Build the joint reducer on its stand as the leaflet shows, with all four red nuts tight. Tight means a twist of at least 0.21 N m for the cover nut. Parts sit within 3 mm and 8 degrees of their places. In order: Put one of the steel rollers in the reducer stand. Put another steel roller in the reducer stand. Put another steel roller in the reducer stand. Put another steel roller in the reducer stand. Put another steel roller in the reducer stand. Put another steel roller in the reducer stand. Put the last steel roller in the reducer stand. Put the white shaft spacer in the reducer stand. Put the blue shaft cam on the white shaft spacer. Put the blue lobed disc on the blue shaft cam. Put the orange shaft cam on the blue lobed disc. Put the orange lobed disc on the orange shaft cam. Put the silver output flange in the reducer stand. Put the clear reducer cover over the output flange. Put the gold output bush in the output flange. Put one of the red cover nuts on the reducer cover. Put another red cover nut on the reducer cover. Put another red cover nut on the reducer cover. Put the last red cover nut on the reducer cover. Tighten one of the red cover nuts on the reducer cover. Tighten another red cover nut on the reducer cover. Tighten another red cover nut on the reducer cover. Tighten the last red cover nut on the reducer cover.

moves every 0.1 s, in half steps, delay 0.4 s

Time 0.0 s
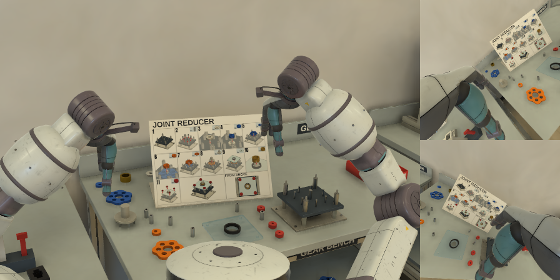C523 R546654615500600500485500599119t521487652i530630654m506630655e627680565 L433667578499600500515501401119t521514652i530370654m506370654e359689514

hold
R500494498 L500494498
R500482496e500482496 L500480496e500482494
R500464494e499466492 L500464496e503464492
R501448492502500500500e497454490 L502448494502500500500e505454492
R500444494e493452491 L502446494e508456499
R500450500e495454492 L500452498e508458499
R500458504e499458492 L498460502e504462496
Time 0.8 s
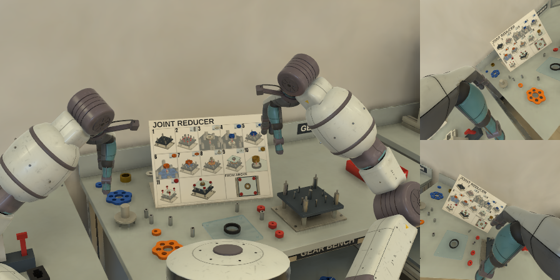C523 R546650614500600500485500599119t521487652i530630654m506630655e627676565 L433663578499600500515501401119t521514652i530370654m506370654e360685513

R500458502e499456490 L498458502e504460496
R500456500e501456490 L500458502e504458496
R500456500e499454490 L500454500e506458497
R500460502e501458490 L500460502e504462496
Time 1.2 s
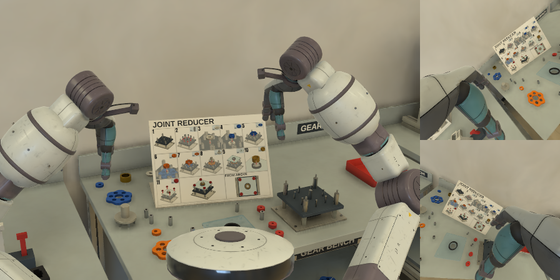C523 R546639614500600501485499599119t521487652i530630654m506630655e626667563 L433652577499600501515501401119t521514652i530370654m506370654e361676513

R500460502e499458492 L500460502e504462496
R500464504e501460492 L500464504e504462496
R500472504e503464492 L500470504e501464492
R500486504500500500500e502478494 L500486504e498478494
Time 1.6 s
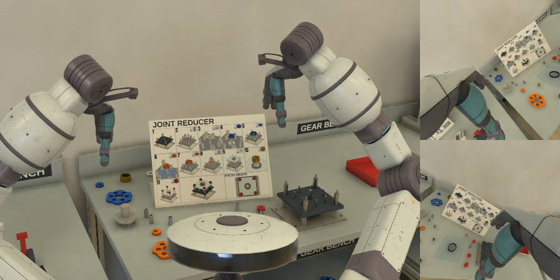C523 R546629614500600501485499599119t521487652i530630654m506630655e626657561 L433643577499600501515501401119t521514652i530370654m506370654e362667512

R500498504 L500498504500500500500
hold
hold
R500498500 L500496498500500500500
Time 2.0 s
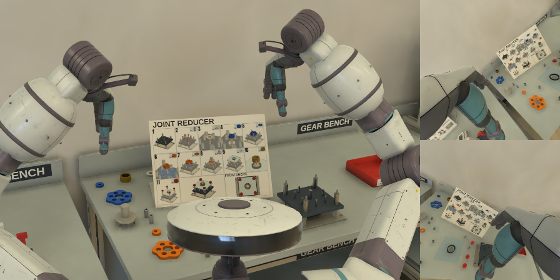C523 R546625614501600501485499599119t521487652i530630654m506630655e626650559 L433638577499600501515501401119t521514652i530370654m506370654e363661511

hold
B500499500
B502497500
B504494500
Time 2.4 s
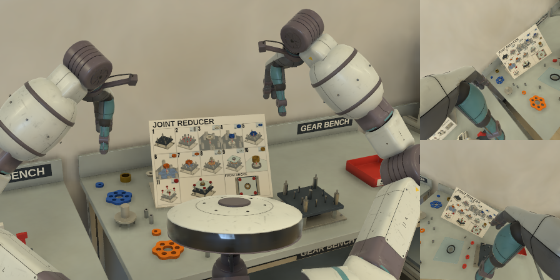C523 R546625615501600501485500599119t521487652i530630654m506630655e626650559 L433638578499600501515501401119t521514652i530370654m506370654e363661511

B507490500
B509486500
B512483500
B514480500
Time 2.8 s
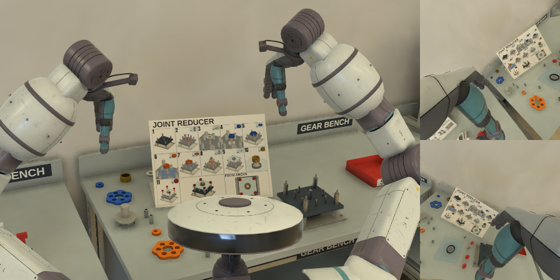C523 R546625615501600501485499599119t521487652i530630654m506630655e627650560 L434638578499600501515501401119t521514652i530370654m506370654e364661512

B516477500
B517474500
B519471499
R502500500 B521469499
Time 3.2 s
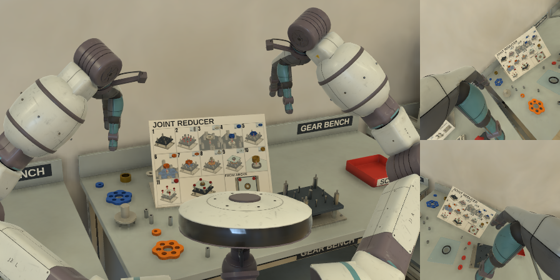C523 R554625622501600501485499599119t521487652i530630654m506630655e633650566 L441638585499600501515501401119t521514652i530370654m506370654e370661517

B523467500
B524465500
B525463500
B525462500
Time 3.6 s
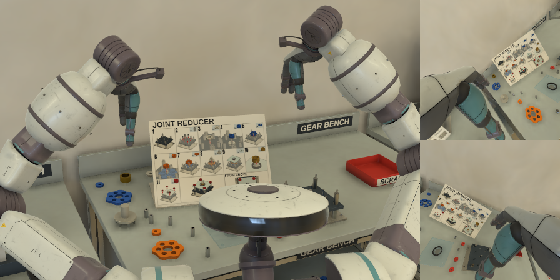C523 R563625630501600501486499599119t521487652i530630654m506630655e644650575 L450638593499600501515501401119t521514652i530370654m506370654e380661527

B526461500
B527459499
B528459499
B528459500
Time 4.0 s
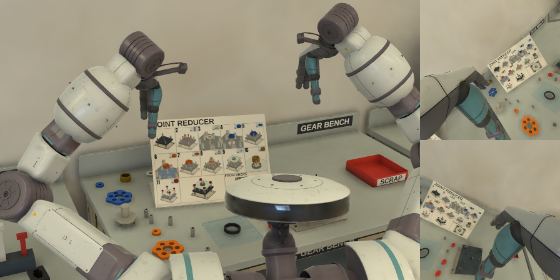C523 R578625644501600501485499599119t521487652i530630654m506630655e657650587 L466638607499600501515501401119t521514652i530370654m506370654e394661539

B528459500
B528459500
B527460500
B526461500
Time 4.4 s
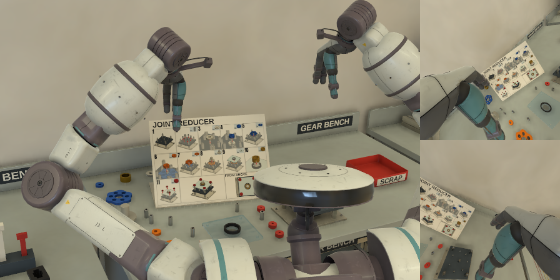C523 R594625658500600501486499599119t521487652i530630654m506630655e672650601 L481638621499600501514501401119t521514652i530370654m506370654e409661553

B525462499
B525463499
B524465500
B522468500
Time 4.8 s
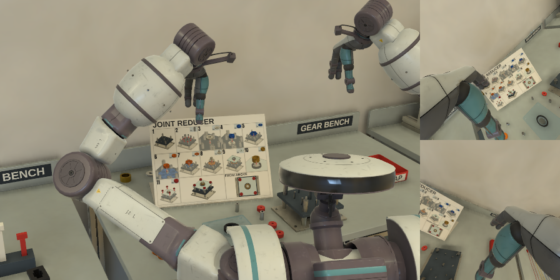C523 R607625670500600501486499599119t521487652i530630654m506630655e687650614 L494638633499600501514501401119t521514652i530370654m506370654e424661566

B520470500
B518473500
B517475500
B515478499
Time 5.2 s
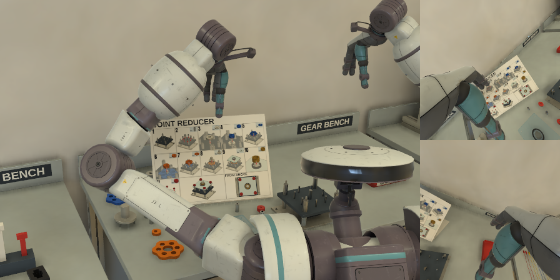C523 R622625683500600501486499599119t521487652i530630654m506630655e700650626 L509638647499600501514501401119t521514652i530370654m506370654e437661579

B513481500
B510485500
B508488500
B506491500
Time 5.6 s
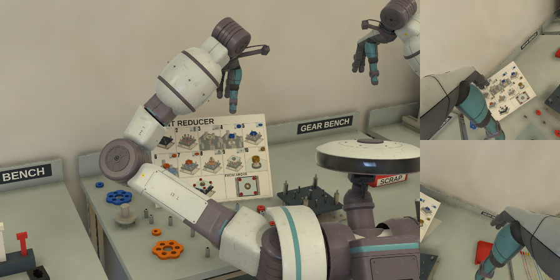C523 R630625690500600501486499599119t521487652i530630654m506630655e710650634 L517638654499600501514501401119t521514652i530370654m506370654e447661587

B504495500
hold
hold
hold
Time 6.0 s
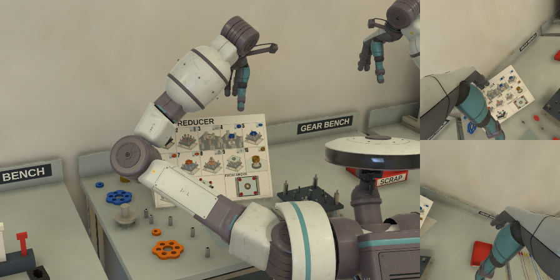C523 R635625695500600501486499599119t521487652i530630654m506630655e715650639 L522638658499600501514501401119t521514652i530370654m506370654e451661592

hold
hold
hold
hold
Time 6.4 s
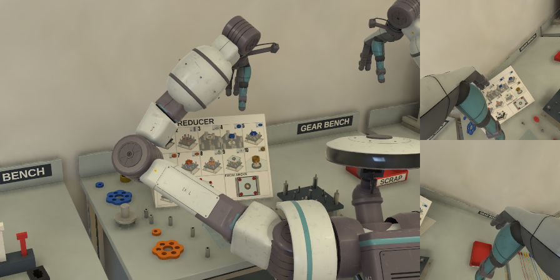C523 R635625695501600501486499599119t521487652i530630654m506630655e715650639 L522638658499600501514501401119t521514652i530370654m506370654e452661592

hold
hold
E512510
E537530
